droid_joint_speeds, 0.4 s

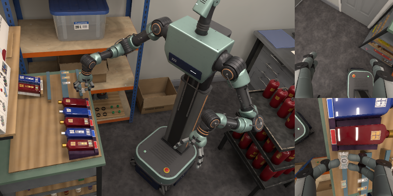R joints 4 42 95 37 -90 33, 470 -473 110, 15 -9 -99, 85 -50 17, 16, tips 0 -17 129, 12 16 131, -12 16 130. L joints -10 41 137 32 -93 119, 421 310 212, 43 0 -90, 0 -100 0, 126, tips 0 75 145, 12 -74 147, -12 -74 147. Torso joints 785. Base. Camera 1190 548 1331, -58 -41 -71, -68 73 13

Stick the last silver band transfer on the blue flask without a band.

[0.25, -0.81, -0.02, -0.91, -0.07, -0.10, 0.88, 0.000, 0.000, 0.000, 0.000, 0.000, 0.000, 0.000, 0.000, 0.000, 0.00, 0.00, 0.00, 0.00, 0.00, 0.00, 0.00, 0.000, 0.000, 0.000, 0.000, 0.000, 0.000, 0.000, 0.000, 0.000, 0.000, 0.000, 0.000, 0.000]
